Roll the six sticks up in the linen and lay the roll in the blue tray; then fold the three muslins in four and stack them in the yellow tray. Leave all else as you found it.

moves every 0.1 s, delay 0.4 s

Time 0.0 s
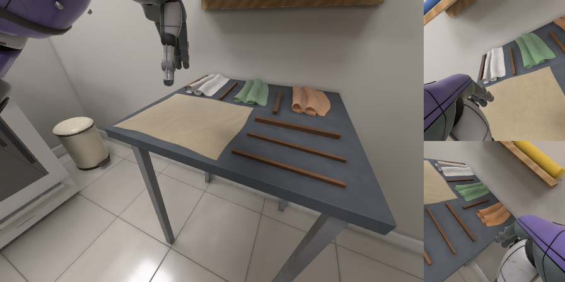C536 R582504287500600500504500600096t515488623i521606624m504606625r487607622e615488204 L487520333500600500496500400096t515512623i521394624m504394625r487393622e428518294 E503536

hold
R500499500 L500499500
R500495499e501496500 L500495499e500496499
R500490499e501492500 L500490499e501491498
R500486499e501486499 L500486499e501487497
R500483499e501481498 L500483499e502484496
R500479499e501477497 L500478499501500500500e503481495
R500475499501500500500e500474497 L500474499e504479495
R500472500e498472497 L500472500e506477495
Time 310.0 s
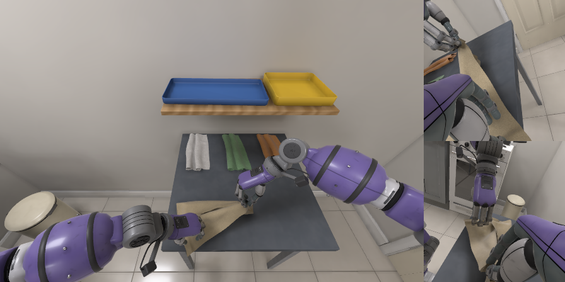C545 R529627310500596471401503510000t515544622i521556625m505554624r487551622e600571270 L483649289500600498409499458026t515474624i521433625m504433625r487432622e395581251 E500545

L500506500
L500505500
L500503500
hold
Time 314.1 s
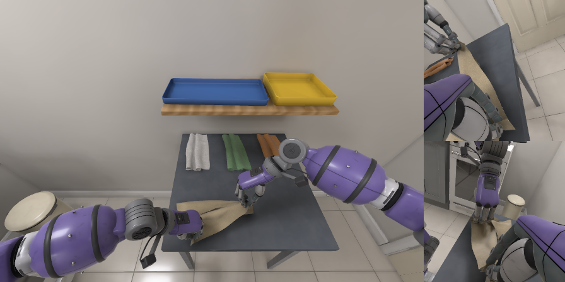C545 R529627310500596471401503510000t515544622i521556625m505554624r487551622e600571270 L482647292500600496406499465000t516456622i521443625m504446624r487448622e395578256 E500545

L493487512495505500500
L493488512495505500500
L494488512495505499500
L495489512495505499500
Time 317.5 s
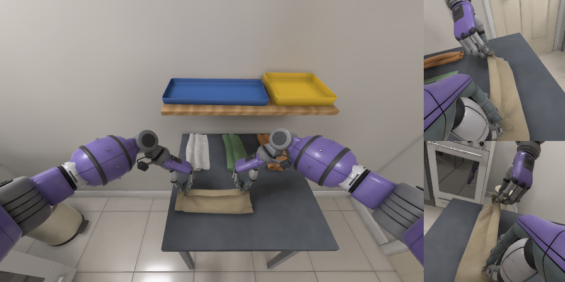C545 R528633327500595468402507521000t515544622i521556625m505554624r487551622e590573279 L473635327500595467403492479000t516456622i520443625m504447624r487449622e409571281 E500545

R500514508497501500500 L500513509497499500500
R500514508497501500500 L500513508497499500500
R500514507497500499500 L500513506
R500512506498500499500 L500512504498500501500
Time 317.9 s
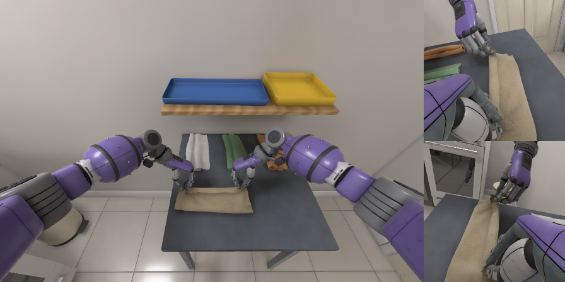C545 R527638332500593464403509523000t515544622i521556625m505554624r487551622e583574283 L473641332500593462403490477000t516456622i520443625m504447624r487449622e416573285 E500545

R500511504498500500500 L500511502498500501500
R500511502 L500510502
R500511502499500500500 L500509501499500500500
R500511502499500499500 L500507501
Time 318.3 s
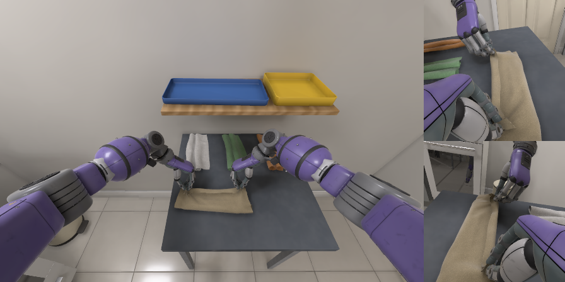C545 R527643335500592460403510523000t515544622i521556625m505554624r487551622e575575286 L473646334501591459403490476000t516456622i520443625m504447624r487449622e424574288 E500545

R499509501499500499500
R500507501
R500503501500500500500
hold
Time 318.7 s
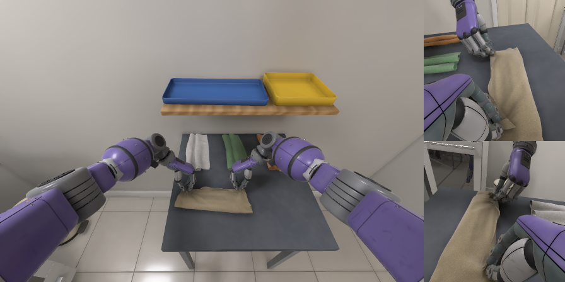C545 R528648336500590457403511523000t515544622i521556625m505554624r487551622e570576288 L473650335500590456404489476000t516456622i520443625m504447624r487449622e430575289 E500545

R500500500
hold
hold
hold
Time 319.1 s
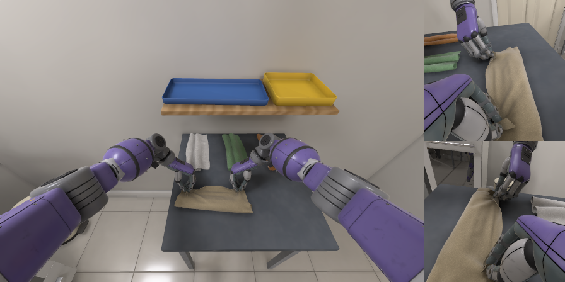C545 R528651336500590457403512523000t515544622i521556625m505554624r487551622e565576290 L473651335500590456404489476000t516456622i520443625m504447624r487449622e431575290 E500545

hold
Rt501507498i500493498 L500501500t501491497i500510497
Rt501503499i500495499m499500500r500502500 Lt500495498i500507498m501500500r500498500
R500501500501500500500t500496501i500500499m499503501r500506500 L500501500501500500500t499504501i500502499m500496501r500494500
Rt500490502i500505500m500507501r500510500 Lt499511502i500497500m500493501r500493499
R500501500501500500500t500492501i500503500m500504500r500506500 L500500500501500500500t499510502i500497500m500495501r500494500
R500500500501500500500t500490501i500507501m500507500r500508500 L500500500502500500500t500511502i500493501m500493501r500492500
R500500500502500500500t500496500i500502500m500502500r500502500 Lt500504500i500497500m500498500r500496500
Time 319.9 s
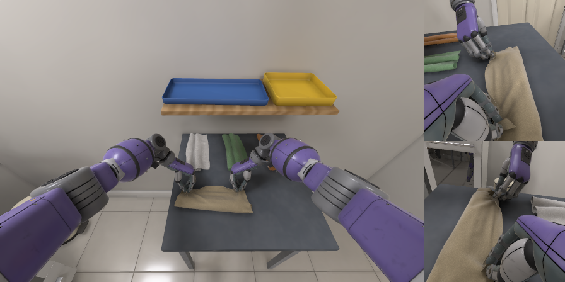C545 R528651336500590457403511523000t515543623i521556625m504554624r487551622e566576290 L473651335500590456404489476000t516456622i521443625m504446624r487448622e431575290 E500545

R500500501503500500500t500494500i500505500m500505500r500505500 L500500501502500500500t500505500i500495500m500495500r500494500
R500500502503500500500t500498500i500502500m500502500r500502500 L500499503503500500500t500501500i500499500m500499500r500498500
R500499504504500500500t500497500i500503500m500503500r500504500 L500499504505500500500t500503500i500497500m500497500r500497500e491497499
R500498506506500500500t500498500i500502500m500502500 L500498506506500500500i500498500m500498500
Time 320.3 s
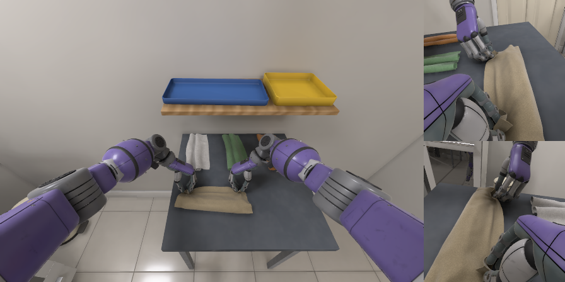C545 R527651336500591458403511523011t515534624i521560625m504560625r487561622e567576289 L473651335500591458404489476013t515467624i521440625m504439625r487440621e430576289 E500545

R500497507507500500500 L500497507507500500500t500502500
R500497506507500501500t500498500i500502500m500502500r500502500 L500497506507500500500t500502500i500498500m500498500r500498500
R501495504507502500500e516498495 L500496504507499500500
R502493501507503499500t500497500i500503500m500503500r500502500e522498491 L499493501507497500500t500503500i500498500m500498500r500498500
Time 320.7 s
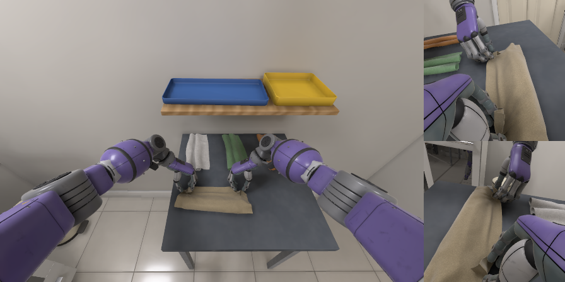C545 R527651338501593462403510524020t515529624i521564625m504564625r487565622e569577288 L473651337500593462404490476020t515471624i521436625m504436625r487435621e427575288 E500545

R502490498507505499500r500502500e527499487 L498490498507495501500i500498500m500498500r500498500
R502488494507506499500t500497500i500503500m500503500r500502500 L497488494507493501500t500502500i500498500m500498500r500498500
R502486493508507499500t500497500i500503500m500503500r500503500 L498486493508493501500t500503500i500497500m500497500r500497500
R502486493508507499500t500497500 L498486493508493501500
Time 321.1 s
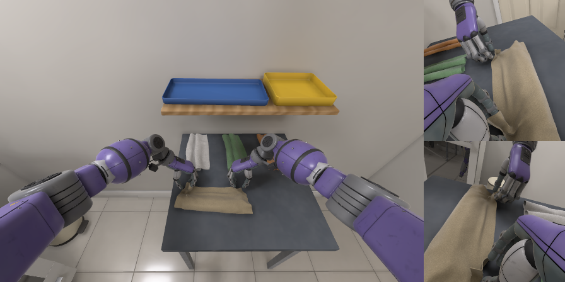C545 R528650340500596472404508525025t515527624i521567625m504567625r487568622e574577286 L473650339500596472404492474025t515473624i521433625m504433625r487433621e423575287 E500545

R502490494506506500500i500502500m500502500r500502500 L498489495506495501500t500503500i500497500m500497500r500497500
R502492497505504500500t500498500 L498492497504496501500
R501496498 L500496498502498500500
R500499499 L500499499
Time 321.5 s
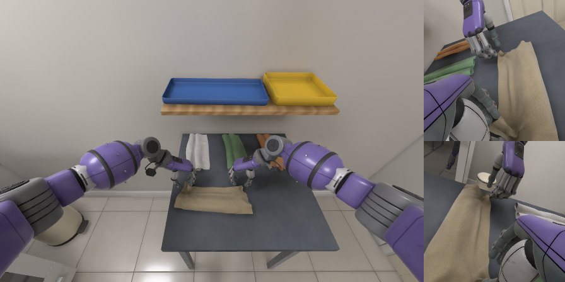C545 R528645339501598481406507533030t515524624i521570625m504570625r487570622e585576280 L472645338500598481406494466029t515475624i521431625m504431625r487430621e412573281 E500545

hold
hold
R501500497500504500500t500499500i500501500m500501500r500502500 L499500498501496500500t500502500i500499500m500499500r500499500
R502500494501508500500t500497500i500503500m500503500r500503500 L498500496502492501500t500503500i500498500m500498500r500498500
